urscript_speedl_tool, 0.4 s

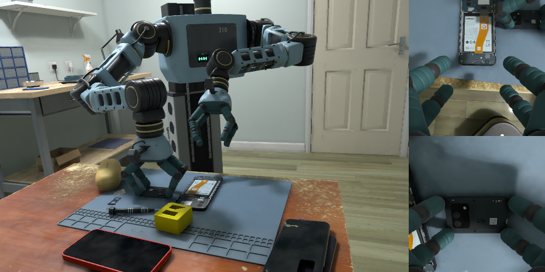R -128 295 642, 0 100 0, -96 0 28, 60, tips 19 -38 120, 19 38 120, -19 33 117, -19 -33 117. L 4 207 744, -17 79 -59, -96 0 28, 54, tips 19 35 131, 19 -35 131, -19 -36 131, -19 35 131. Camera 304, -2 26 97, 100 7 0

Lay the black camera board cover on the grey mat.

speedl(in_tool([0.000, 0.003, -0.018, 0.01, 0.01, -0.01]), a=5) # right
rq_move(118) # right
set_thumb([0.000, 0.000, 0.000]) # right
set_index([0.000, 0.000, 0.000]) # right
set_middle([0.000, 0.013, 0.006]) # right
set_ring([0.000, -0.014, 0.005]) # right
speedl(in_tool([0.000, 0.000, 0.000, 0.00, 0.00, 0.00]), a=5) # left
rq_move(131) # left
set_thumb([0.000, 0.000, 0.000]) # left
set_index([0.000, 0.000, 0.000]) # left
set_middle([0.000, 0.000, 0.000]) # left
set_ring([0.000, 0.000, 0.000]) # left
